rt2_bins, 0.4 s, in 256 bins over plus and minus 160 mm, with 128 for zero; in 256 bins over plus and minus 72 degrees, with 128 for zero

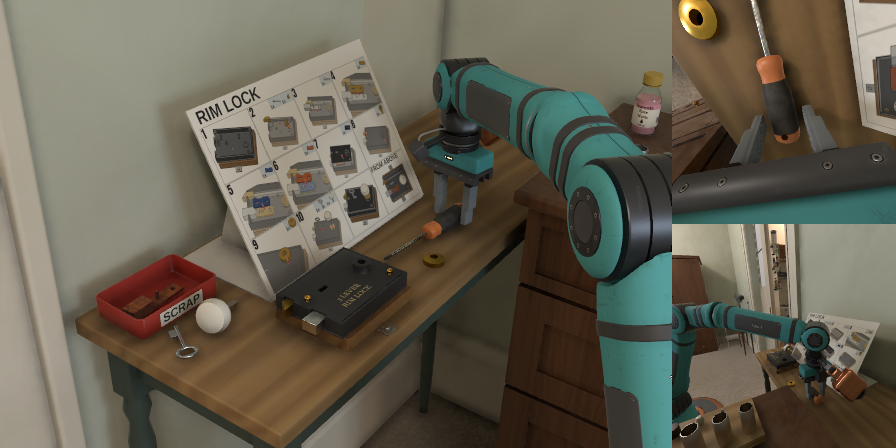R 876 -189 28, -1 1 -100, 93 36 0, 46. Base. Camera -200 497 725, 79 -35 -50, -40 -92 1

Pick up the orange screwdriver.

0 128 128 124 128 128 128 149 128 128 128
